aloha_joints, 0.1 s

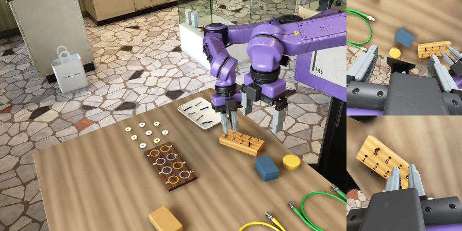R joints 90 42 97 101 63 98 142, 524 -103 77, 11 24 -97, 92 -40 0, 18. L joints 140 0 36 61 10 -103 63, 568 68 236, 0 0 -100, 0 -100 0, 94. Torso joints 621. Camera 1116 541 778, -41 -70 -59, -81 57 -10
[2.448, 0.009, 0.631, 1.067, 0.169, -1.802, 1.103, 1.00, 1.574, 0.742, 1.685, 1.764, 1.104, 1.712, 2.479, 0.19, 0.621]

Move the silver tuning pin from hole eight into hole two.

[2.448, 0.010, 0.630, 1.069, 0.169, -1.801, 1.103, 1.00, 1.568, 0.768, 1.675, 1.749, 1.125, 1.703, 2.385, 0.19, 0.621]
